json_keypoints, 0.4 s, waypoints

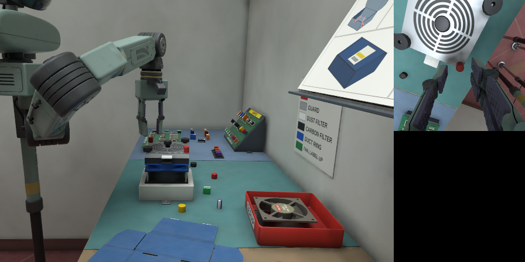R 517 32 176, 0 0 -100, -90 -43 0, 38. Base. Camera 592 -880 366, 7 98 -21, 100 -6 3
{"arm": {"points": [516.9, 31.7, 296.4, 543.0, 44.5, 176.4, 490.6, 19.7, 176.4]}, "base": [0.0, 0.0, 0.000]}

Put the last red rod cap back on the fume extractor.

{"arm": {"points": [516.4, 32.2, 353.2, 561.6, 54.1, 233.2, 471.0, 11.1, 233.2]}}
